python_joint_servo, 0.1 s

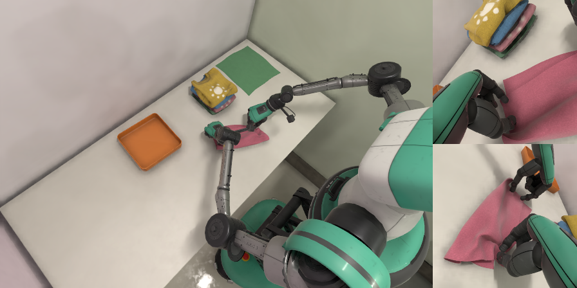R joints 76 60 -104 96 103 -29 -42, 465 -202 14, 1 -1 -100, 47 88 0, 0, tips 15 40 123, 17 54 124, 6 45 63, -10 43 56, -22 42 51. L joints 46 14 -62 80 23 -60 35, 538 -35 16, -2 1 -100, -92 39 2, 13, tips 15 -27 124, 15 -66 125, 6 -44 74, -10 -40 66, -21 -39 59. Torso joints 278. Base. Camera 231 420 992, 26 -39 -88, -71 -69 10
right.servo_j([1.327, 1.053, -1.817, 1.669, 1.794, -0.498, -0.739])
right.gripper.move(0.000)
right.move_thumb(0.015, 0.040, 0.123)
right.move_index(0.017, 0.054, 0.124)
right.move_middle(0.006, 0.045, 0.063)
right.move_ring(-0.010, 0.043, 0.056)
right.move_little(-0.022, 0.042, 0.051)
left.servo_j([0.809, 0.247, -1.076, 1.388, 0.393, -1.049, 0.602])
left.gripper.move(0.013)
left.move_thumb(0.015, -0.027, 0.124)
left.move_index(0.015, -0.066, 0.125)
left.move_middle(0.006, -0.044, 0.074)
left.move_ring(-0.010, -0.040, 0.066)
left.move_little(-0.021, -0.039, 0.059)
torso.move(0.278)
base.move(0.000, 0.000, 0.000)

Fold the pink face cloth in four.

right.servo_j([1.322, 1.050, -1.817, 1.662, 1.800, -0.498, -0.747])
right.move_thumb(0.018, 0.066, 0.110)
right.move_index(0.021, 0.029, 0.111)
right.move_middle(0.006, 0.044, 0.063)
left.servo_j([0.809, 0.244, -1.077, 1.379, 0.395, -1.048, 0.600])
left.gripper.move(0.006)
left.move_thumb(0.016, -0.034, 0.123)
left.move_index(0.016, -0.061, 0.124)
left.move_middle(0.006, -0.044, 0.071)
left.move_ring(-0.010, -0.040, 0.063)
left.move_little(-0.021, -0.040, 0.057)
